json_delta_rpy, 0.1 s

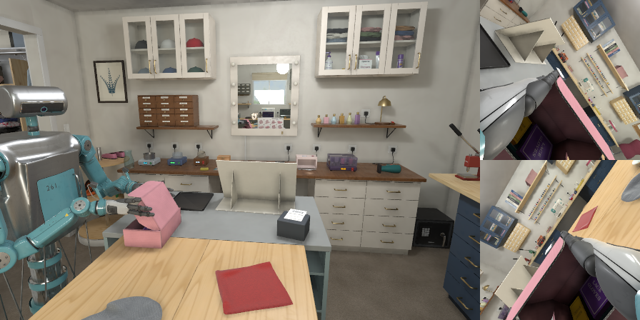R 470 33 176, 56 83 5, 82 -53 -22, 32, tips 57 103 74, 28 145 95, 6 156 99. L 471 110 175, 54 -84 5, -83 -52 22, 31, tips 58 -104 73, 28 -145 95, 4 -155 98. Base. Camera 1005 -979 585, -12 97 -22, 99 12 -1

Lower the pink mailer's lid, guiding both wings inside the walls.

{"right": {"position": {"x": -6.9, "y": -0.8, "z": -4.1}, "rotation": {"roll": 0.3, "pitch": 1.0, "yaw": 1.5}, "grip": 0.18, "index": {"index_x": -0.5, "index_y": -1.6, "index_z": 1.2}, "middle": {"middle_x": -0.1, "middle_y": -1.0, "middle_z": 1.0}}, "left": {"position": {"x": -6.5, "y": 1.1, "z": -4.5}, "rotation": {"roll": -0.3, "pitch": 1.0, "yaw": -1.5}, "grip": 0.32}}
